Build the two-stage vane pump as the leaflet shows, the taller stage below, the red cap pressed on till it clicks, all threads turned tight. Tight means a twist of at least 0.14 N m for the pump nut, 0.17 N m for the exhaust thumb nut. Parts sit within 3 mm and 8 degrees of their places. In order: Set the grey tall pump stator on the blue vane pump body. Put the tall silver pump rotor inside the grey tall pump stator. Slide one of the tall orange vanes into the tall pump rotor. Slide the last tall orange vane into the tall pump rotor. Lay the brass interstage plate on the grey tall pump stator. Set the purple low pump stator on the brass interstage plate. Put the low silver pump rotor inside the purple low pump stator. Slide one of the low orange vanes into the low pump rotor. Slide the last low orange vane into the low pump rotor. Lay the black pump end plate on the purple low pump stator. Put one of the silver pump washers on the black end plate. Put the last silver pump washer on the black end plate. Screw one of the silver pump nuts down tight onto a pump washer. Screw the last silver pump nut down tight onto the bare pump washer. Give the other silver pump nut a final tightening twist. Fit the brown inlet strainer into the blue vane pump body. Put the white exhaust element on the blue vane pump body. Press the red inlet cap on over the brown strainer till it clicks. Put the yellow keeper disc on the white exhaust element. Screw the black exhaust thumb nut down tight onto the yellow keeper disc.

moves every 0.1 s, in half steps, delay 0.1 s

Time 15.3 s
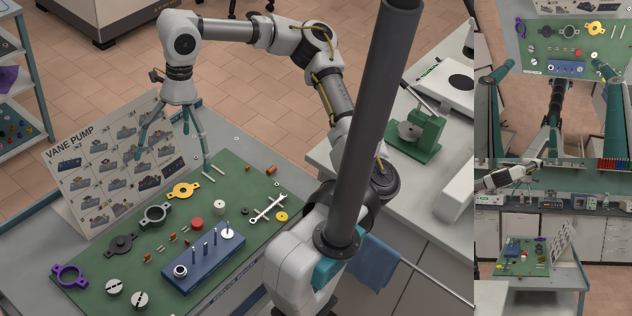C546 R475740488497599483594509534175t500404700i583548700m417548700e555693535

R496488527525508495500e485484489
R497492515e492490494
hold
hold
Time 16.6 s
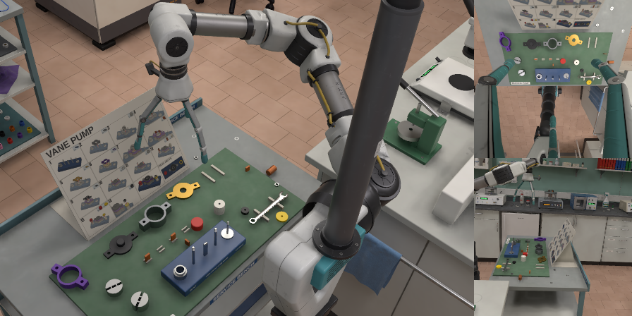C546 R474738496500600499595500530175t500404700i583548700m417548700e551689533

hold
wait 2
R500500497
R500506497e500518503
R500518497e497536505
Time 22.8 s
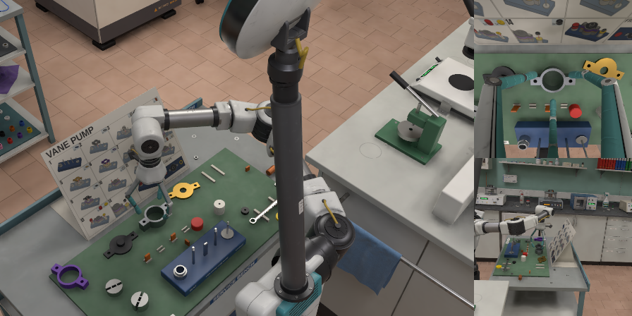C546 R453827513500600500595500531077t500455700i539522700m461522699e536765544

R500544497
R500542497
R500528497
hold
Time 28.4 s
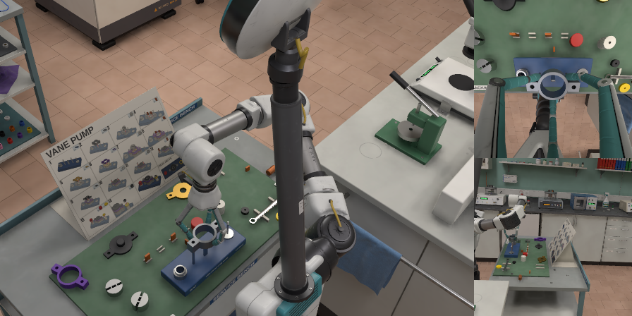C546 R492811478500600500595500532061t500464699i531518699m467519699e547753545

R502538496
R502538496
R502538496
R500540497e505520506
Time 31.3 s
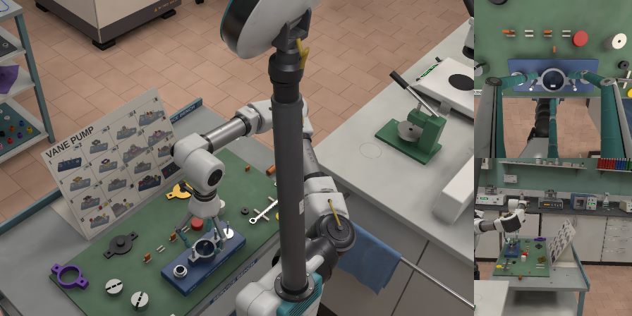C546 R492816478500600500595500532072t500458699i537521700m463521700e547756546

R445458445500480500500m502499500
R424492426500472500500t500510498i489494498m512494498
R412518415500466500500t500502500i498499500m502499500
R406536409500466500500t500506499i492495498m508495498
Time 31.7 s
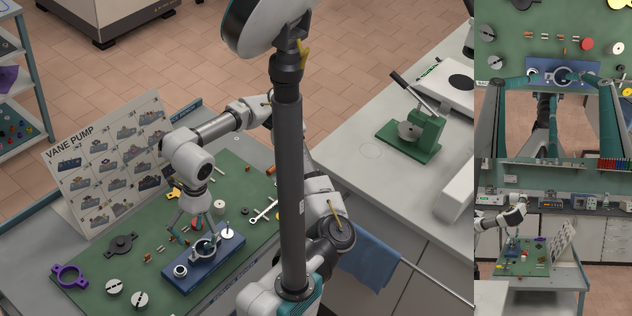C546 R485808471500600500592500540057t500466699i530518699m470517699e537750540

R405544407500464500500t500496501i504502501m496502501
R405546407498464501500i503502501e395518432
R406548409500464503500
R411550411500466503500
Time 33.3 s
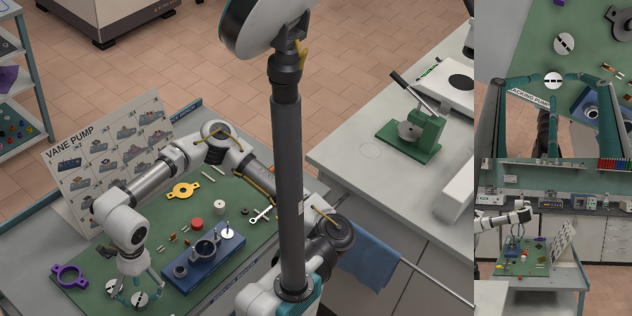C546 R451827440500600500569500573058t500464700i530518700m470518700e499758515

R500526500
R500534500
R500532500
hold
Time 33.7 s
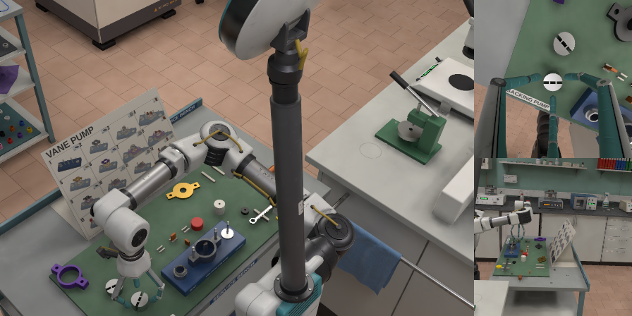C546 R451830440500600500569500573058t500464700i530518700m470518700e499760515

R500510497
hold
Rt500503500i497498500m503498500
R500500497t500505500i495497500m505497500
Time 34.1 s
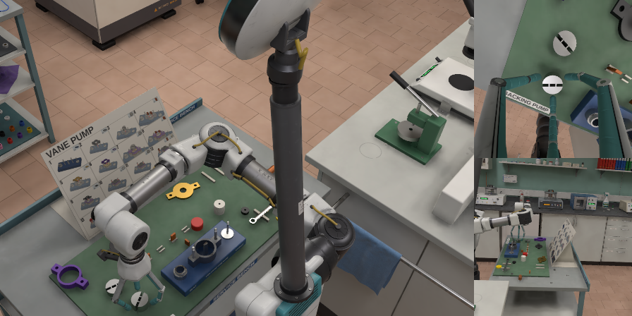C546 R451833440500600500569500573058t500464700i530518700m470518700e498761515

Rt500505500
Rt500505500i495497500m505497500
Rt500505500i495497500m505497500
Rt500505500i495497500m501499500
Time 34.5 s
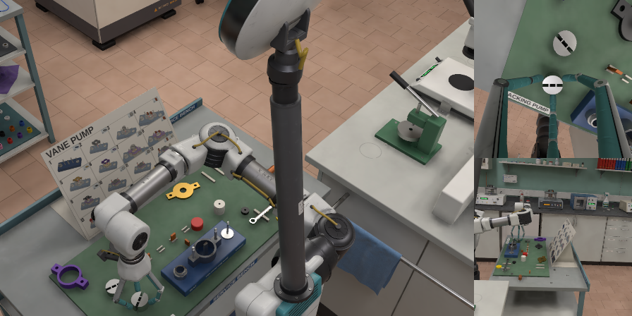C546 R451833440500600500569500573046t500471700i525514700m475515700e498762515

Rt500503499i496498499m504498499
Rt500508498i490494497m511494497
Rt500513496i484490494m518489494
Rt500514496i482489494m519489494
R500496497t500514496
R500482497
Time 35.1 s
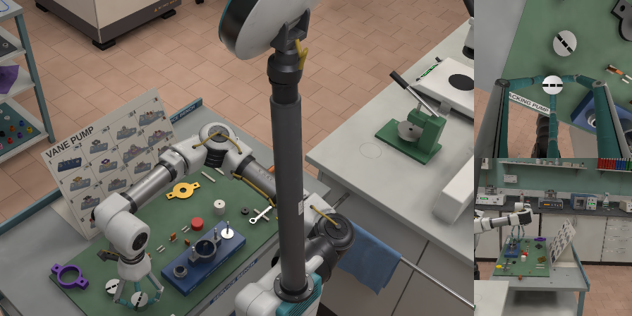C546 R451834440500600500569500573041t500473699i522513699m477514700e498762515

R500468497
R500456497
R500454497
R500464497
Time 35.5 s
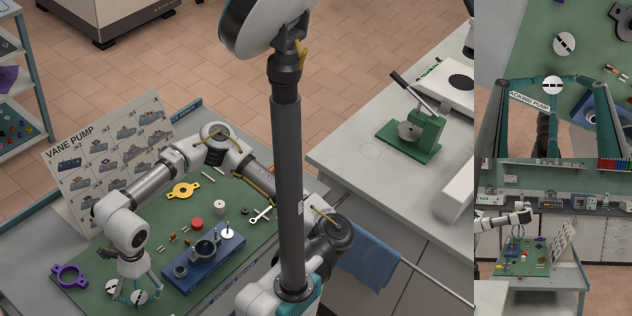C546 R451830440500600500569500573041t500473699i522513699m477514700e499760515

hold
R500488497
hold
hold
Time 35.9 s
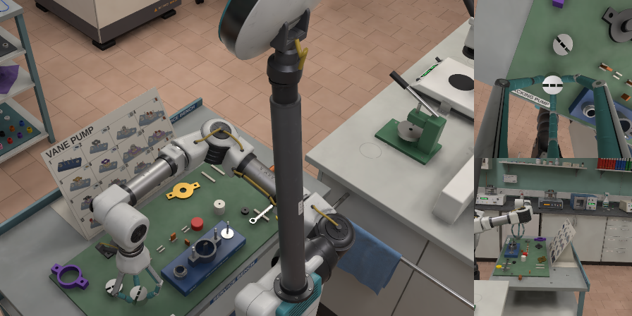C546 R451826441500600500569500573041t500473699i522513699m477514700e499758515

hold
R510480505500502500500
R520462514500506500500
R539444530500512500500
R555434545500518500500
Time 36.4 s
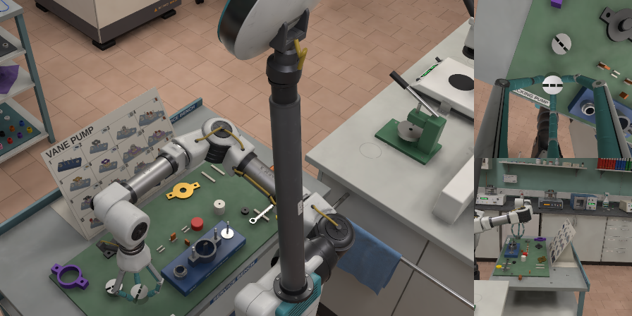C546 R452824441500600500569500572041t500473699i522513699m477514700e500757516

R569428559500524500500
R578426567500528500500
R585426572502530499500
R586428573502532499500e597466562
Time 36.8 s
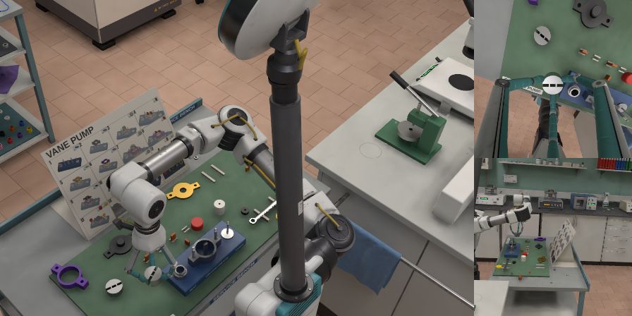C546 R462813450500600500577500563041t500473699i522513699m477514700e510752524

R588430572502532499500e599470557
R589436574502532499500e606476557
R592456577502532499500e610492558
R593482578502532499500e616506559
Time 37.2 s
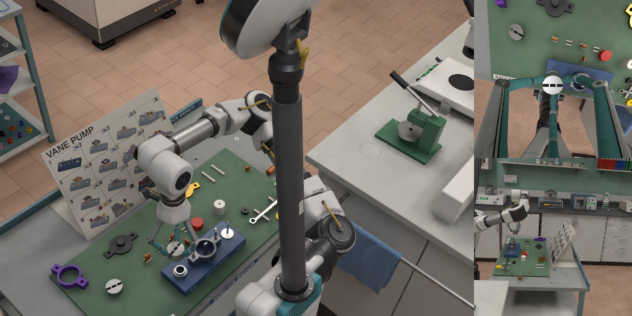C546 R476802463500600500587500548041t500473699i522513699m477514700e526746534

R581518567500526497500e602524555
R565546552500520497500
R543558535
R524554519
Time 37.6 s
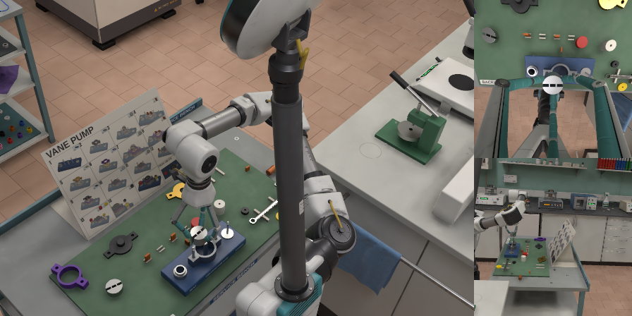C546 R490803474500600500594500534041t500473699i522513699m477514700e543749542

R512536508
Rt500513497m518488494
hold
hold
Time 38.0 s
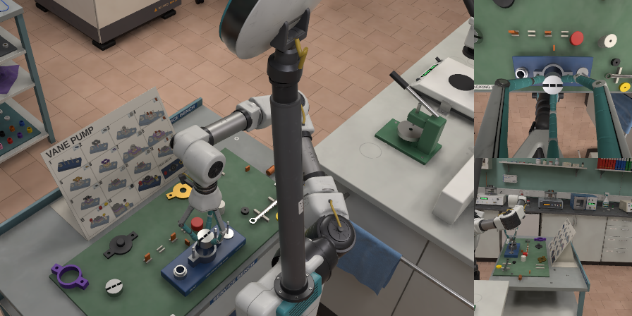C546 R493811477501600500595499532041t500473699i522513699m477514700e547753545

hold
R502498496
R502500496
R500500497500500503500
R500502497
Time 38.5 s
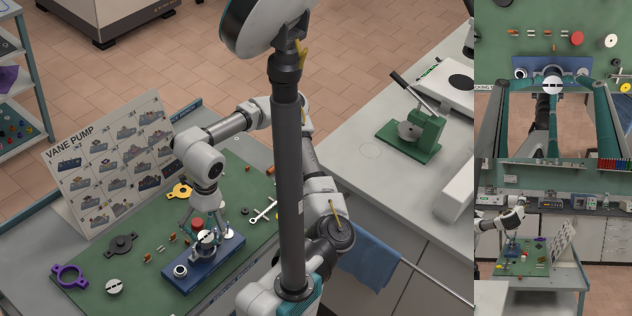C546 R493811477501600500595499532041t500473699i522513699m476514700e547753545

R500502497
R500506497500500500500
R500514497
R500524497
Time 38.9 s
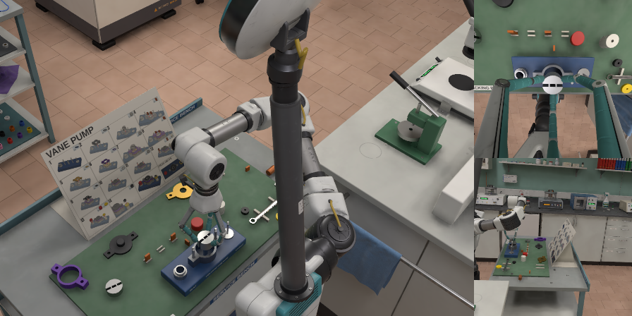C546 R493813477500600500595500532041t500473699i522513699m476514700e547754546

R500532497
R500536497
R500536497
R500534497
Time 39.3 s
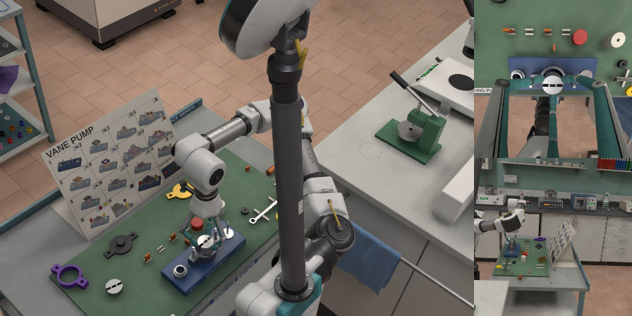C546 R493818477500600500595500532041t500473699i522513699m476514700e547757546

R500530497
R502522496
R500514497
hold
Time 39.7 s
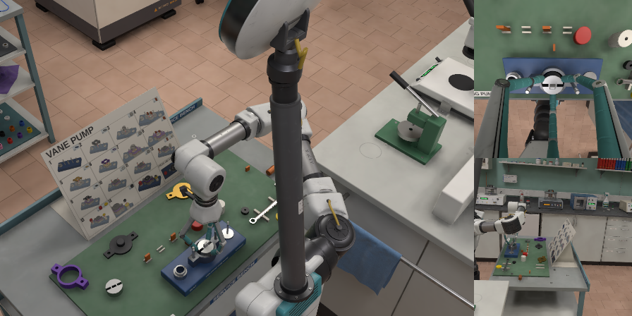C546 R493823477500600500595500532041t500473699i522513699m477513699e547760547

R500502497
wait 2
R500504497t500507498i491495497m509494497
Rt500501500i500500501m500500501
Rt500499500i501500500m499500500
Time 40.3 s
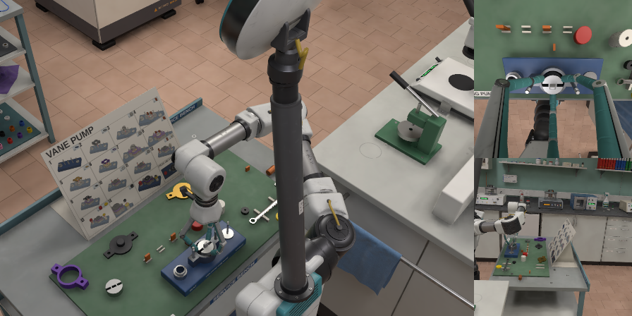C546 R493823477500600500595500532041t500473699i523513699m477514699e547760547

Rt500498500i502501500m498501500
Rt500498500i502501500m498501500
Rt500497500i503502500m497501500
Rt500493500i508504500m495503501
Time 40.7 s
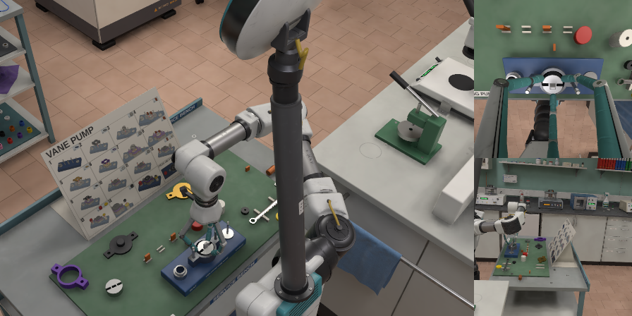C546 R493823477500600500595500532043t500471699i523513699m475514699e547760547

Rt500492500i509505500m493503501
Rt500493501i510505501m493504502
Rt500499501i509505502m493504502
R500488497t500502500i508505502m499500500
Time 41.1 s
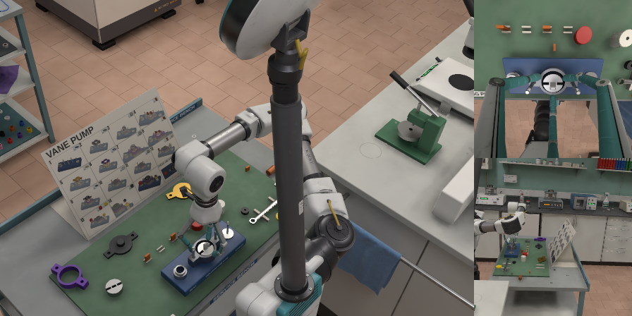C546 R493824477500600500595500532056t500463699i527515698m470517699e547760547

R500466497t500503500m502499499
R499438498t500505500i496498501m506497500e515468495
R497414500500504500500t500509500i490494500m510495500
R490414503500526500500t500512500i489494500m510494500
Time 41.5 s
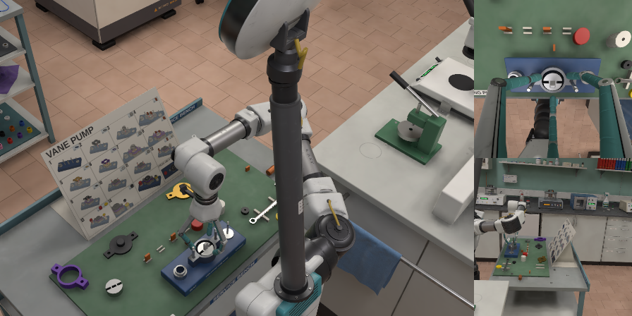C546 R493820478500600500595500532057t500467699i533519700m471517699e547758546

R476434512500560500500t500510500i489494500m505497500
R463456521500590500500t500505500i495497499m504497500
R457472526500610500500t500501500m501499500
R454490529500618500500t500507498i492495497m509494497e510474494
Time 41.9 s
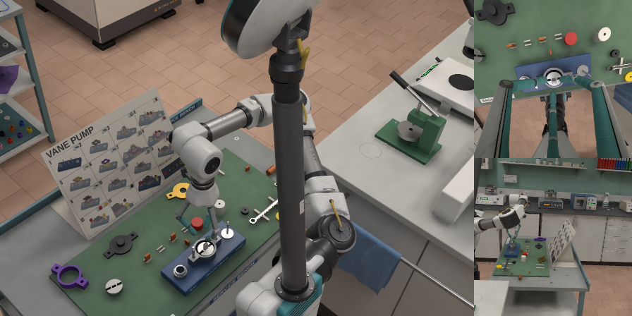C546 R489808480500600500600500499030t500480699i519511699m481511700e548750544

R452510530500622500500t500501500i498499500m502499500e505482493
R452528530500622500500t500504499i495497499m506497499e503486495
R452542530500624500500t500497501i502501501m498502501
R452548530503624500500i502501501
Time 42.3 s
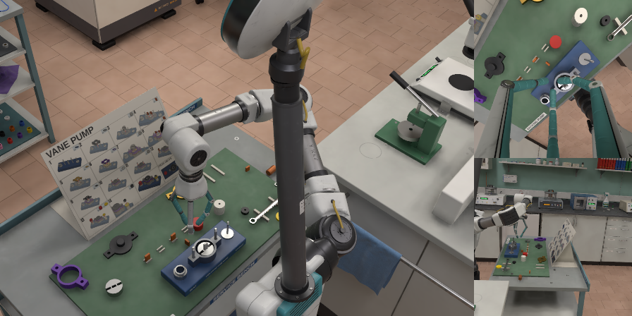C546 R483809485500600499583499444022t500483699i515509698m485508699e548747543

R452552530503624500500
R454552529501622502500
R455552528501616502500
R460552524501594502500
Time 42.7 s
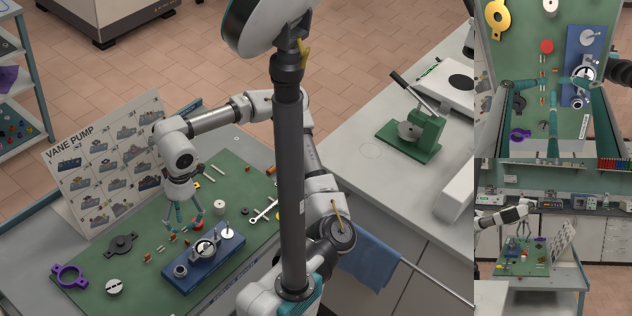C546 R475817490501600500528500404026t500481699i517510699m484510699e546747542

R464550520500566500500e486510502
R475540514500538500500e488510502
R485524507
hold
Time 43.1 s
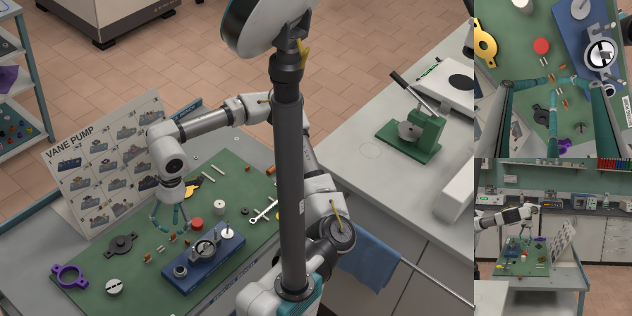C546 R469826494501600500484500401026t500481699i517510699m484510699e543748542

R499502498
hold
hold
R500512497500506500500
R502526496500510500500
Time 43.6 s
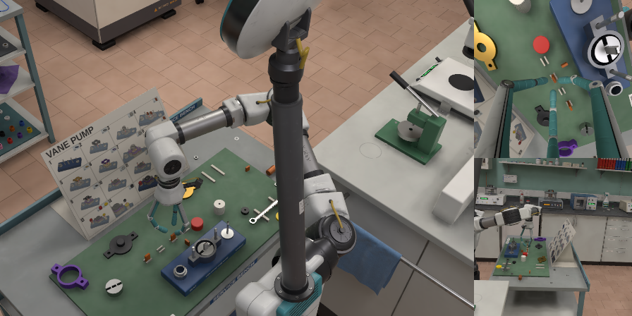C546 R468827495500600500481500402026t500481699i517510699m484510699e543748542

R503534497500510500500
R502532499
R500522497
hold
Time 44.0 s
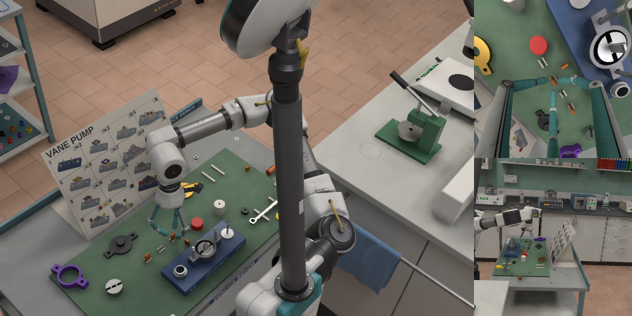C546 R468832495500600500477500403026t500481699i517510699m484510699e542750543

hold
Rt500502500i498499500m501499500
Rt500504500i496498500m503498500
Rt500505500i496498500
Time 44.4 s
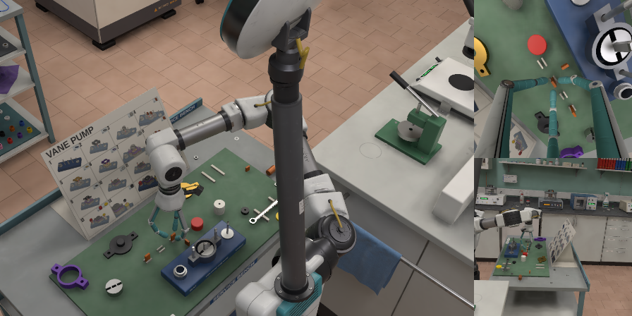C546 R468833495500600500477500403025t500481699i516509699m484510699e542751543

Rt500504500i496498500m503498500
Rt500504500i496498500m503498500
Rt500504500i496498500m503498500
Rt500504500i496497500m503498500
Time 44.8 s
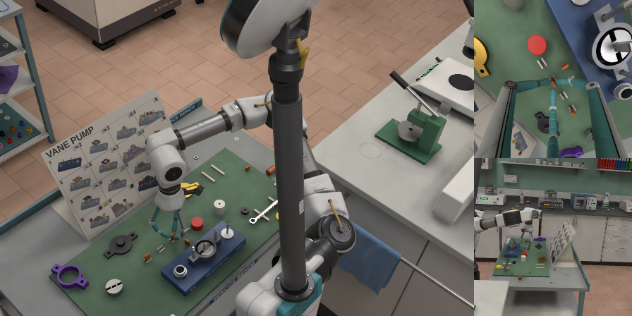C546 R468833495500600500477500403014t500487699i511507699m488507699e542751543

Rt500501500i496497500m503498500
Rt500499500i501500500m503498501
Rt500502500i497498499m501500500
R500496497t500506498i493496497m504499498
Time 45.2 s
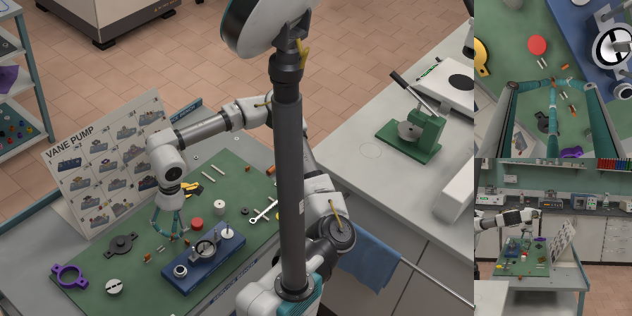C546 R468833495500600500477500403010t500488700i509506700m490505700e542751543

R502484499m504498497
R500470497m505498498
R500458497i494495498
R500456497
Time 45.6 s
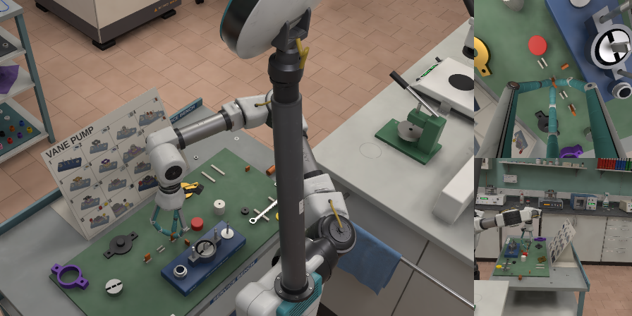C546 R468832495500600500477500403006t500491699i509506700m492503698e543750543

R500466497m504500499
hold
hold
Rm503501499
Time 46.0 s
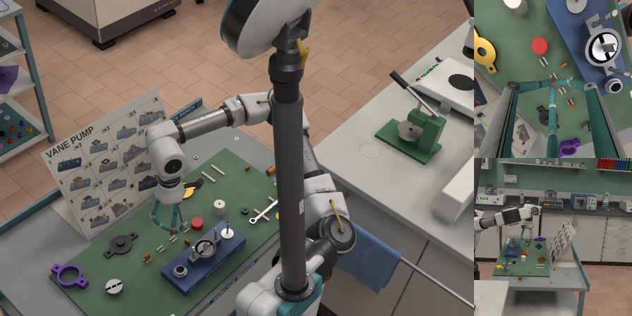C546 R468826495500600500477500403006t500491699i509506700m492503698e543748542

hold
hold
R509484492500498500500
R522468486499496498500i493494497m504501500
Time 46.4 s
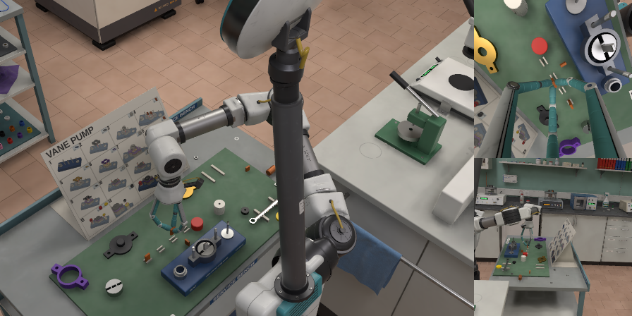C546 R468826495500600500477500403006t500491699i509506700m492504698e543748542

R545452475498492494500
R562442468496490493500
R576436459494488490500
R586434456492486488500
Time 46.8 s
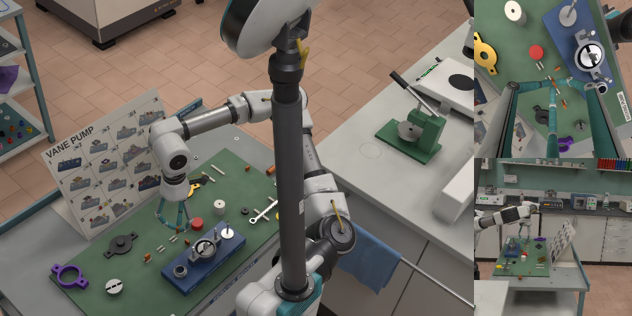C546 R474820492502600498480499402006t500491699i509506700m493504699e546746542

R589440453492484488500e540480500
R587452454494484487500
R571486463
R552520471496494493500
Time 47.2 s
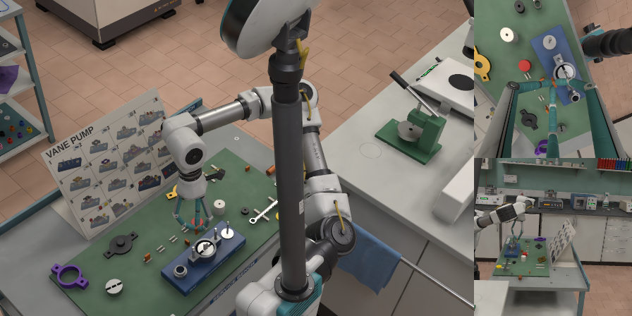C546 R488810485508600495488496401006t500491699i509506700m493504699e553742542

R530544482
R515548490
R506534495
hold
